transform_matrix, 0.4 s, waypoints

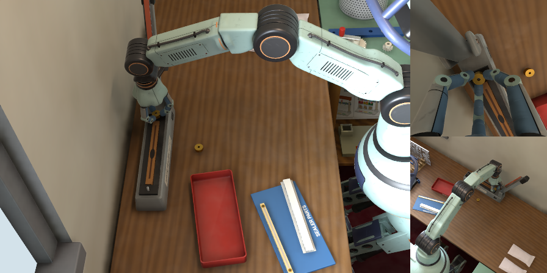R 621 -54 89, 1 -14 -99, -61 79 -11, 19, tips 0 -18 146, 16 9 147, -15 9 146. Base. Camera 287 1017 1317, 12 -62 -77, -99 -9 -8
matrix: -0.793 -0.609 0.007 0.621 -0.604 0.785 -0.136 -0.054 0.077 -0.112 -0.991 0.089; gripper: 0.019; thumb: 0.000 -0.018 0.146; index: 0.016 0.009 0.147; middle: -0.015 0.009 0.146
base: 0.000 0.000 0.000

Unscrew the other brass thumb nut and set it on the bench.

matrix: -0.981 -0.194 0.014 0.621 -0.194 0.971 -0.140 -0.054 0.013 -0.140 -0.990 0.095; gripper: 0.028; thumb: 0.000 -0.022 0.147; index: 0.020 0.011 0.146; middle: -0.019 0.010 0.146
